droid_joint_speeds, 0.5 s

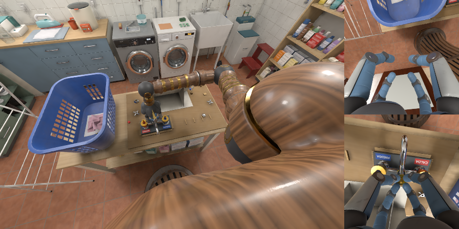R joints 45 70 -103 122 66 -90 42, 521 -109 947, 0 0 -100, 79 61 0, 17, tips 0 -19 178, 19 0 178, 0 18 178, -20 0 178. L joints 102 100 -66 132 114 -100 144, 385 480 1306, 0 0 -100, 34 -94 0, 60, tips 0 40 178, 40 0 178, 0 -40 179, -40 0 178. Torso joints 428. Base. Head -28 58. Camera 95 -30 1657, 46 -25 -85, -47 -88 0

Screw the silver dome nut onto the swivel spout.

[0.00, 0.02, 0.04, 0.02, 0.03, -0.03, 0.01, 0.77, 0.000, -0.020, 0.002, 0.021, 0.000, 0.004, 0.000, 0.026, 0.003, -0.022, 0.000, 0.002, 0.00, 0.00, 0.00, 0.00, 0.00, 0.00, 0.00, 0.69, 0.000, 0.000, 0.000, 0.000, 0.000, 0.000, 0.000, 0.000, 0.000, 0.000, 0.000, 0.000, 0.000, 0.000, 0.000, 0.000, 0.00, 0.00]
